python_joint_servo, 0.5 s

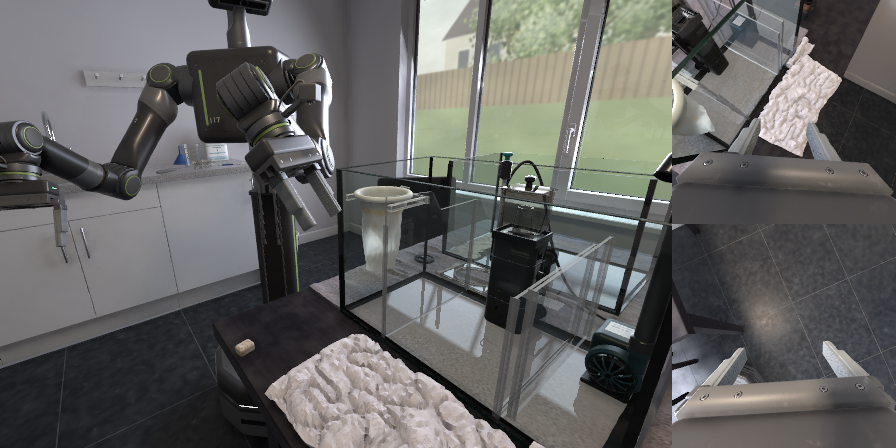R joints 34 14 88 22 -100 165, 632 -238 964, 33 14 -93, 44 -90 2, 110. L joints 48 13 74 -20 -109 64, 669 359 1046, 19 54 -82, 94 -33 0, 66. Torso joints 797. Camera 1115 453 1177, -94 -15 -31, -15 99 -3
right.servo_j([0.590, 0.247, 1.541, 0.383, -1.750, 2.872])
right.gripper.move(0.110)
left.servo_j([0.841, 0.235, 1.286, -0.355, -1.906, 1.113])
left.gripper.move(0.066)
torso.move(0.797)

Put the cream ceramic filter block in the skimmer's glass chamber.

right.servo_j([0.590, 0.247, 1.540, 0.384, -1.749, 2.872])
left.servo_j([0.683, 0.006, 1.344, -0.495, -1.786, 1.103])
